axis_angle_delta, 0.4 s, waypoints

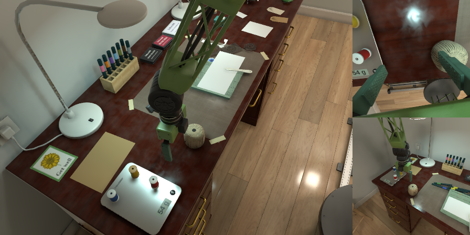R 861 206 102, 0 0 -100, 0 -100 0, 104. Base. Camera 625 620 817, 30 -56 -77, -92 -38 -8

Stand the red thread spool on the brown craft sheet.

position: 0.0 0.0 0.0; rotation: 0.96 -0.27 0.09 0.1
base: 1.0 7.3 2.1
